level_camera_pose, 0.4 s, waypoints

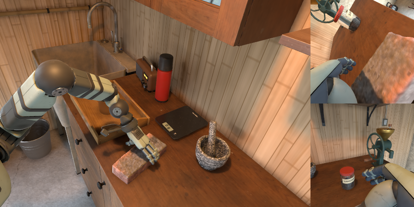R -74 443 121, 28 65 71, 95 -9 -29, 81, tips 13 -10 103, 18 89 104, 3 90 105, -11 90 102. L -6 660 537, 11 99 8, -77 3 63, 81, tips 13 30 91, 18 -108 92, 3 -109 93, -11 -109 90. Camera 705, 5 61 79, 100 -8 0
R482611280528565571595491471081t500500500i500500500m500500500r500500500 L498665384511599508423503563081t500500500i500500500m500500500r500500500

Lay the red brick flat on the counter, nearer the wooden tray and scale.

L498667384t500499501
